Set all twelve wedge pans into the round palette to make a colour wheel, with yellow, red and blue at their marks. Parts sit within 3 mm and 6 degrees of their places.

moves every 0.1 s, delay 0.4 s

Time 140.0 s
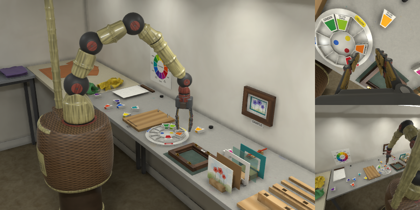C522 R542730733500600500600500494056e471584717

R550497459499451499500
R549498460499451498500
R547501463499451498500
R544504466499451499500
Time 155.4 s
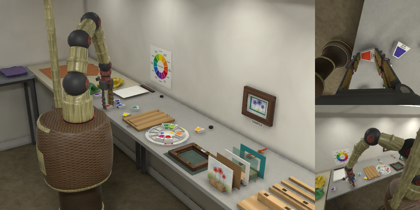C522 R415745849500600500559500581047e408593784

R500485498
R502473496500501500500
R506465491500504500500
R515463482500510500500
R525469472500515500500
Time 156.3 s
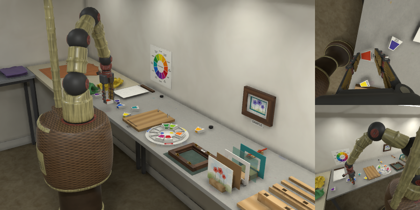C522 R419731844500600501566500575047e410581773

R546499449499522499500
R546498449499521499500
R546499449499521500500
R546499449499521499500
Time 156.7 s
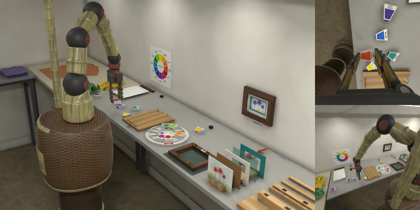C522 R436728826499600501585500553047e419575762

R547499450499522499500
R547499450499522499500
R547499450499521499500
R547499449499521499500
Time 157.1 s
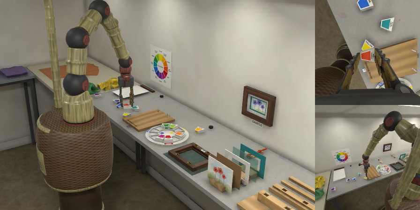C522 R455728806499600501597501525047e428572752

R547499449499521499500
R547499449499522499500
R546499449499522499500
R546499449499521499500
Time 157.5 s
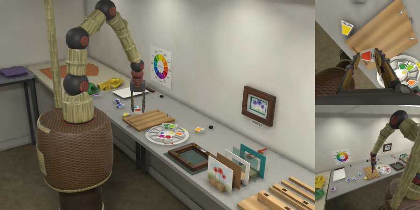C522 R475728786499600501600501494047e437570741

R547499450499521499500
R547499450499522499500
R545500452499522499500
R541503455499521499500
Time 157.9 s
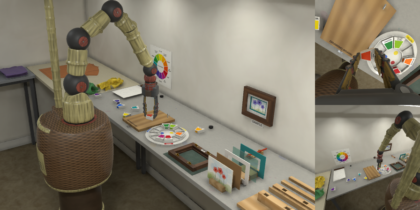C522 R494728766499600501593501464047e447571731

R536507462499520499500
R529511468499519499500
R521513476499516499500
R515512484499512499500
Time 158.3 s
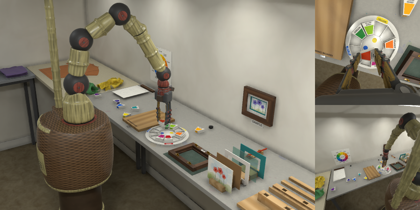C522 R513728746499600501578501437047e457574722

R508509491499508499500
R504505496
R500502498
R500499500500500500500
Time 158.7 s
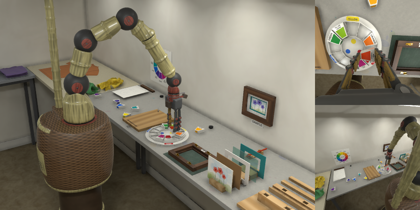C522 R524733734499600501560501420047e464579718

R499498500
hold
hold
hold
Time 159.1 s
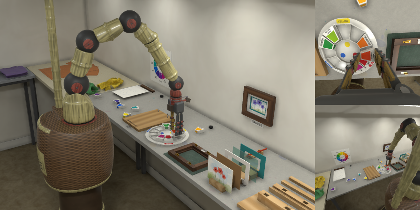C522 R525736733500600500555500417047e466581718

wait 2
R499503501500501500500
R498507502
R498510502
R499510501
R499510499
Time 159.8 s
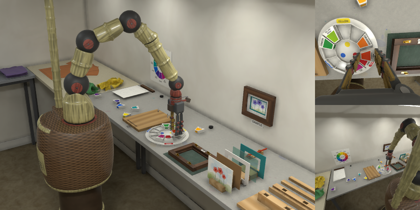C522 R525736733500600500555500416047e466581718

R499509499501500499510
R499506499501500499505
R499503500500500500509
R499501500
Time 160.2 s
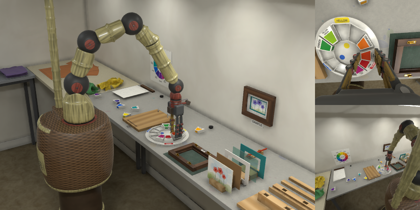C522 R525741734500600500555500416047e469584719

hold
hold
hold
R499498499
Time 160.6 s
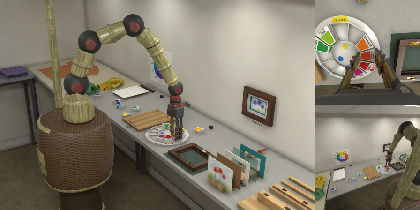C522 R525743734500600500555500416052e470586719

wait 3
R499493500
R498487501
R495476507500497500500
R489470516500494500500
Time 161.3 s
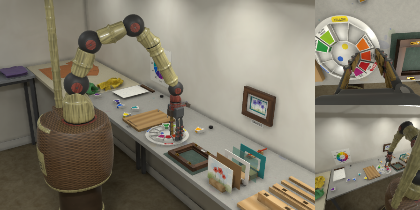C522 R525743733500600500555500416056e470586719

R482467531500489499500
R474473543500486500500
R469482553500484500500
R467492557500483501500
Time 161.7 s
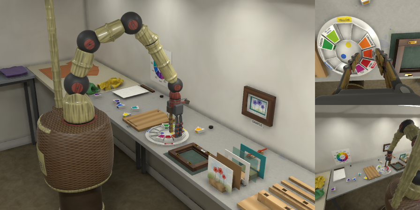C522 R523735736500600500558500419056e465580720

R465497559500483501500
R465499559501483501500
R465499558501483501500
R465499558501483501500
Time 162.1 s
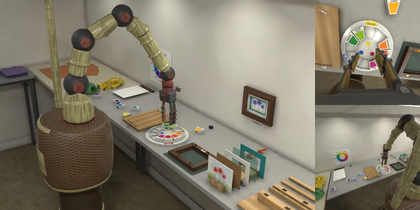C522 R512728757501600499574499433056e454574729

R465499558501483501500
R465499559502483501500
R466498559502483501500
R466498558501483500500
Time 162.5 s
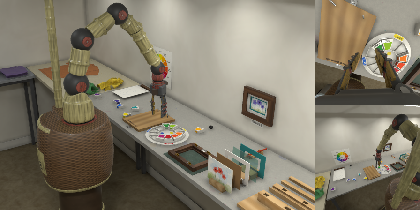C522 R498728781501600499588499453056e447575741

R466499558501483500500
R466499558501483501500
R467501555501483501500
R470504551501483501500
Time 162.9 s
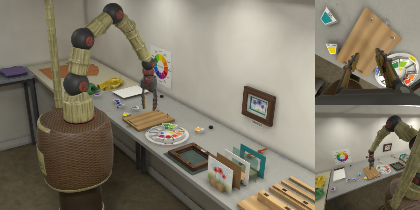C522 R483728805501600499597499476056e441577754

R474510543501484500500
R479514536501485500500
R484516527501487501500
R489516518501490501500
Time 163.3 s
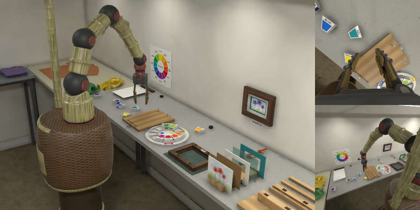C522 R470729828500600499600500500056e435582766

R494512509502494500500
R497507503
R499501500501499500500
hold
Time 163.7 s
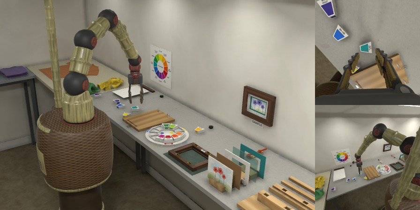C522 R463735841500600499598500518056e432589775

hold
hold
hold
hold
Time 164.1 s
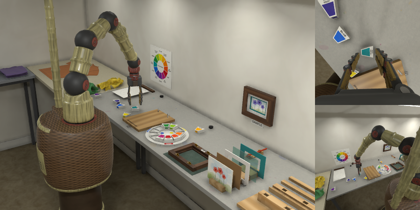C522 R462738842500600500598500521056e432591776

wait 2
R499505500
R498511500
R498516499
R499514500500500500490
R499509499
R499504499
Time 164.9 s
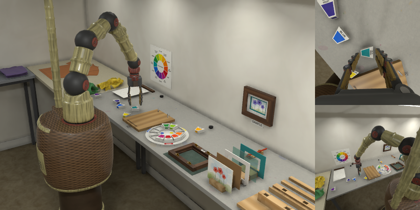C522 R462740842500600500598500521056e433592777

hold
hold
R500498499501500500492
hold
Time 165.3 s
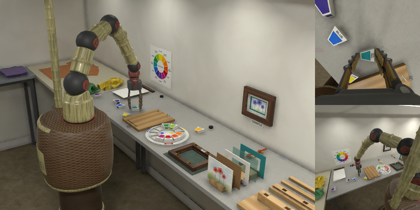C522 R462745842500600500598500521050e433596779

hold
hold
hold
R499498498500500500504
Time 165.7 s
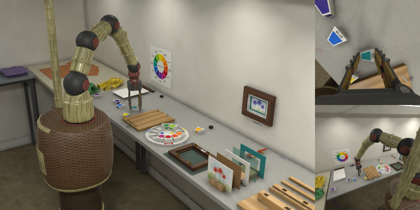C522 R462745842500600500598500521047e434596779

hold
hold
hold
hold
hold
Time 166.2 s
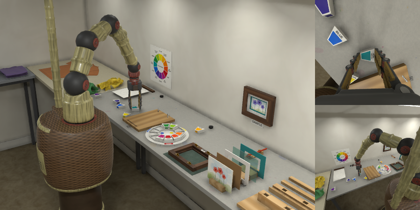C522 R462745842500600500598500521047e434595779

R500492499
R500485498
R501473496500498500500
R503466491500493500500
R510463480500484500500
R517469467499476500500
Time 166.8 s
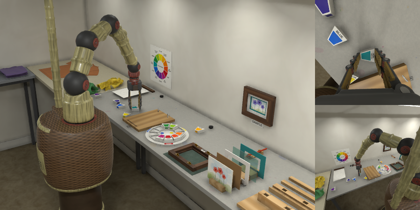C522 R462744842500600500598500521047e433594778

R524480455499469500500
R528490448499466500500
R530496443499464500500
R530498442499464499500
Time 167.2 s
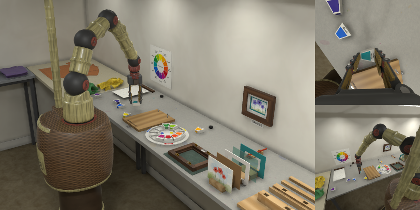C522 R465731837500600501593500536047e433584769

R530498442499464499500
R530499442499464499500
R531499442499463499500
R530499443499463499500
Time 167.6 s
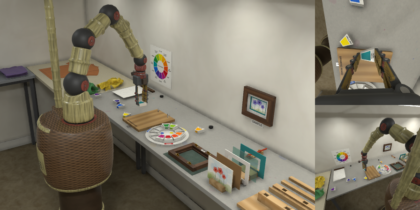C522 R476728816499600501566500576047e438578757

R529500446499464499500
R527503449499464499500
R523507456499465499500
R519510463499467499500
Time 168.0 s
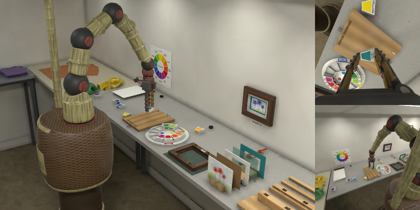C522 R489728792500600501519499598047e444575745

R514511473499473499500
R510511481499480499500
R505508489499487499500
R502505494499493499500
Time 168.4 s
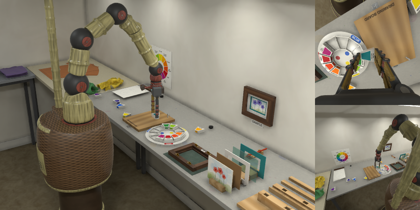C522 R500730773499600501470499595047e451575737

R500501498
hold
hold
hold
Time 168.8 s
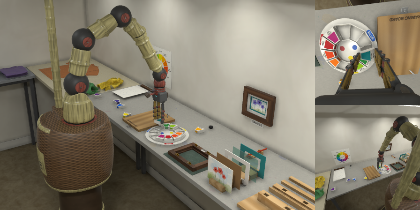C522 R503735766500600500446500584047e454578736

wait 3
R498500498
R497503497
R497506497
R499507498
R500507499
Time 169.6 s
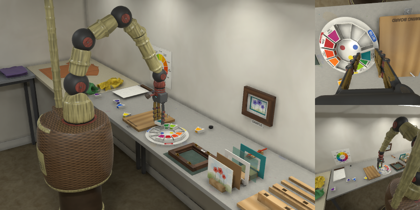C522 R503735766500600500445501584047e454578736

R500508499
R499508499
R499508499501500500510
R499505499501500500505
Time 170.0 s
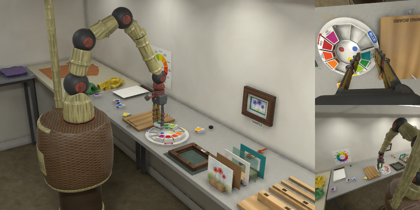C522 R503739766500600500445501584047e456580737

R500503498500500500509
hold
R499500499
hold
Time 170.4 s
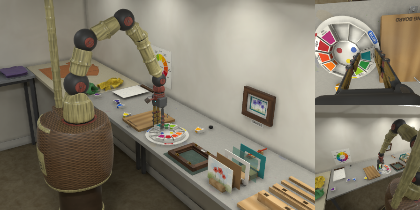C522 R503743766500600500445500584047e457582738

hold
R500498499
hold
hold
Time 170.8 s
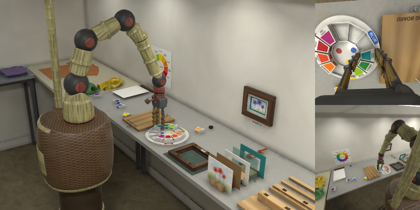C522 R503743766500600500445500584056e458583738

hold
R499493499
R498487500
R494477506501503500500
R488470513500508500500
R479468526500514500500
R470473538500518500500
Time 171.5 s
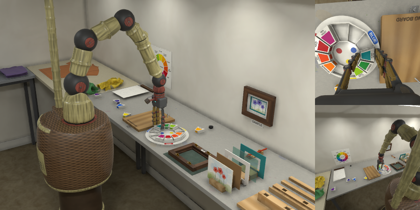C522 R503741766500600500445500584056e456581737

R463483547500520501500
R459492551501521501500
R459497552501521501500
R458498552501521501500
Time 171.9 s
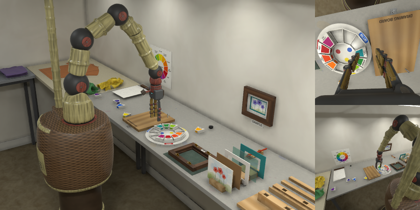C522 R495730776501600500461500592056e446574739

R458498552501521501500
R458499552501521501500
R458499552502521501500
R458499553502522501500
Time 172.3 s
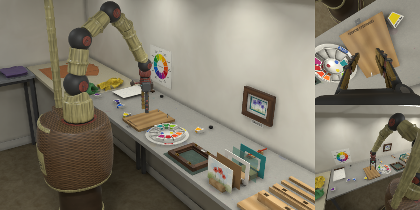C522 R478728798501600499490501599056e437574749

R458498553501522501500
R459499552501521501500
R461502549501521501500
R464504546502521501500
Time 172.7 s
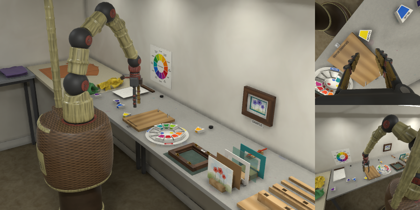C522 R461728820501600499520500598056e429577760

R468509539502520501500
R474514532501519501500
R481516523501516501500
R487515516501512500500
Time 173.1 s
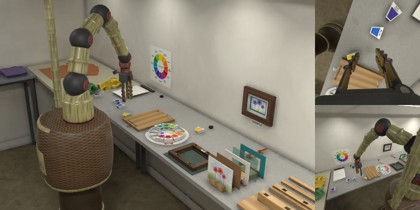C522 R445729840500600499549500587056e422582772

R492511508501508500500
R496507503
hold
R500500499501500500500
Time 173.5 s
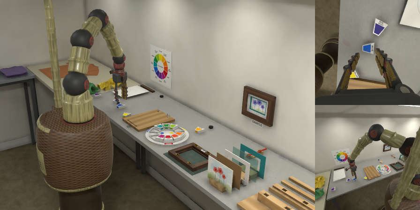C522 R436735851500600499567500574056e418589780

hold
hold
R499498499
hold
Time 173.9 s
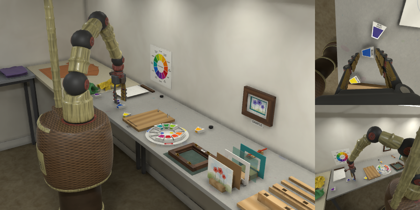C522 R435737853500600500570500572056e418591782

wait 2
R500505498
R500512498
R500516498
R500514500500500500490
R500509499
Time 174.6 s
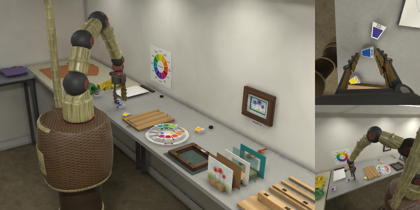C522 R435738853500600500570500572056e418592782

R500504498
R500499499
R499499498
R499499499501500500491
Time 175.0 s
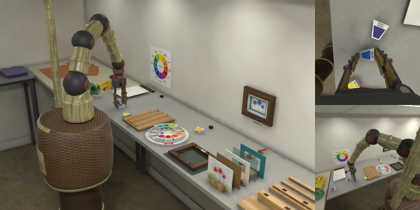C522 R435745853500600499570501572056e419596785

hold
R500499499500500500500
R500499499500500500493
hold
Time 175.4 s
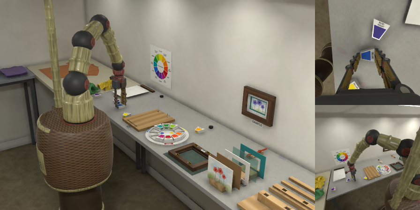C522 R436745853500600500570500572047e419596785

hold
R499493498
R500486498
R501473496500498500500
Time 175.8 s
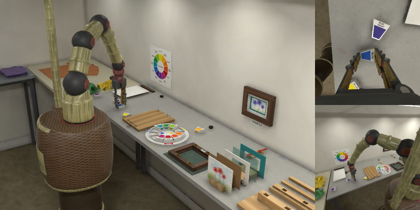C522 R436745853500600500570500572047e419596785

R505465490500494500500
R513463478500486500500
R521469464500479500500
R530480452499474500500
R536490444499471499500
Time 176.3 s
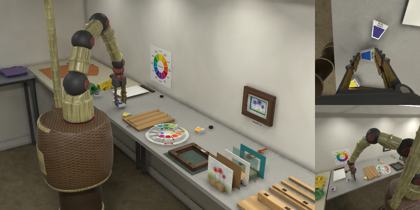C522 R436739852500600500568500573047e419590780

R538497439499470499500
R538499438499469499500
R538499437499469499500
R539499437499469499500
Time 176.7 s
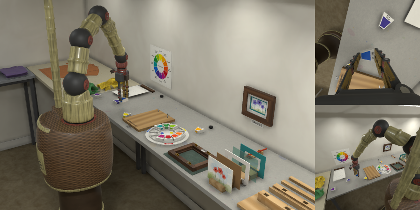C522 R446728836500600501543499591047e423579767

R539499438499469499500
R538499438498469499500
R539499438498470499500
R538500438499470499500
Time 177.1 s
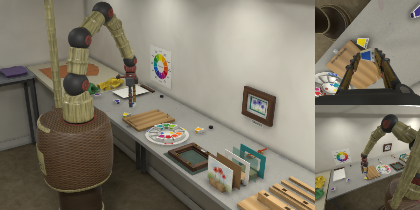C522 R462728812499600502500498600047e431574754

R537501440499469499500
R534503444499469498500
R530507452499470498500
R524510461499473499500
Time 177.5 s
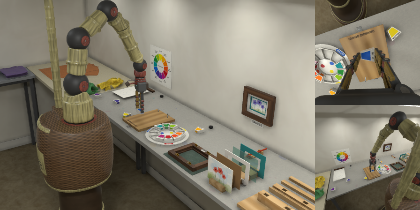C522 R478728786499600501457499590047e439571741

R518512471498477499500
R513512480499482499500
R507509489499489499500
R503505494500495499500
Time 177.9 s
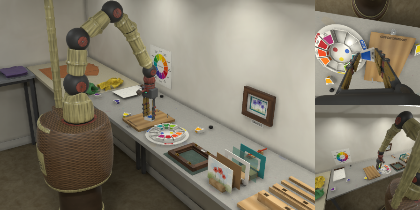C522 R491730765499600501423499564047e446572733

hold
hold
R500498499
hold
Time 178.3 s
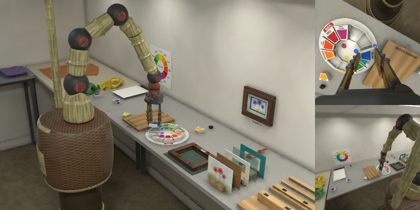C522 R496735758500600500411500546047e450575731

hold
hold
hold
hold
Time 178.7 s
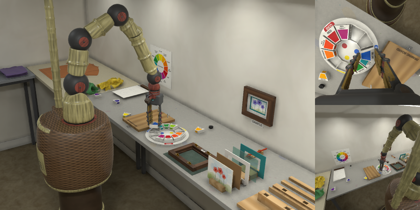C522 R496735758500600500411500545047e450575731

hold
R500503499500499500500
R500507499
R499510499
R499509499
R499509499
R500509499500500500510
